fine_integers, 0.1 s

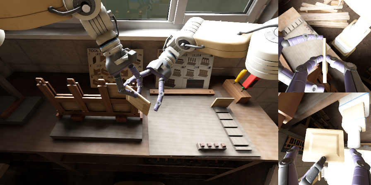R 391 -6 350, -58 60 -55, -64 -76 -14, 126, tips 0 -75 146, 0 74 146. L 379 9 375, -28 -43 -86, -76 65 -7, 1, tips 0 9 145, 0 -8 146. Base. Head 0 46. Camera 99 0 668, 69 0 -72, 0 -100 0
39052,-622,35003,-23186,7479,11542,12610,0,-7466,14601,0,7396,14641,37894,851,37517,10934,-24242,3927,82,0,923,14453,0,-820,14589,0,0,0,-16,7996

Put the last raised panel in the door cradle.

41036,-3140,36373,-22970,7853,11403,12610,0,-7425,14604,0,7444,14644,37922,973,37515,10935,-24241,3928,0,0,-1913,12579,0,3442,11249,5,2,-2,-19,7997
